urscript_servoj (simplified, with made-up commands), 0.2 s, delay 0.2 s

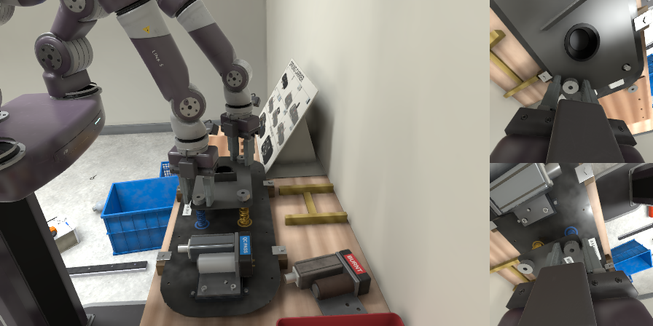R joints -17 28 34 98 1 21 119, 402 -83 76, -1 0 -100, -98 22 1, 41. L joints -12 40 30 75 0 35 -119, 500 97 77, 0 0 -100, -76 65 0, 41. Torso joints 766. Base. Camera 512 -696 497, -1 88 -48, 100 -2 -5
right: servoj([-0.2999, 0.4843, 0.5968, 1.7035, 0.0113, 0.3641, 2.0813])
right: rq_move(144)
left: servoj([-0.2042, 0.6930, 0.5219, 1.3106, 0.0075, 0.6150, -2.0845])
left: rq_move(144)
set_torso([0.766])
set_base([0.000, 0.000, 0.0000])

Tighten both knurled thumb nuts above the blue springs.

right: servoj([-0.2978, 0.4830, 0.5997, 1.6985, 0.0140, 0.3699, 1.1883])
left: servoj([-0.2055, 0.6967, 0.5208, 1.3086, 0.0030, 0.6161, -1.1840])
